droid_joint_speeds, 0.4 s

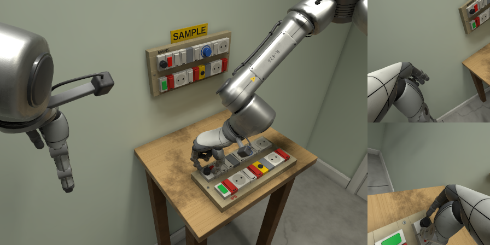R joints 113 35 -113 112 -123 37 -94, 526 30 60, 0 -1 -100, 81 58 -1, 15, tips 15 29 134, 16 73 135, 7 47 79, -11 43 71. L joints 46 90 -9 114 -94 90 -143, 502 364 315, 0 0 -100, -100 0 0, 104, tips 9 10 133, 25 -112 135, 6 -113 135, -11 -113 131. Torso joints 631. Base. Camera 140 355 605, 67 -43 -60, -56 -83 -2

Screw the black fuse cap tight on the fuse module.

[0.03, 0.02, -0.08, -0.04, 0.04, -0.25, -0.27, 0.85, 0.000, 0.000, 0.000, 0.000, 0.000, 0.000, 0.000, 0.000, 0.000, 0.000, 0.000, 0.000, 0.00, 0.00, 0.00, 0.00, 0.00, 0.00, 0.00, 0.00, 0.000, 0.000, 0.000, 0.000, 0.000, 0.000, 0.000, 0.000, 0.000, 0.000, 0.000, 0.000, 0.001, 0.000, 0.000, 0.000]
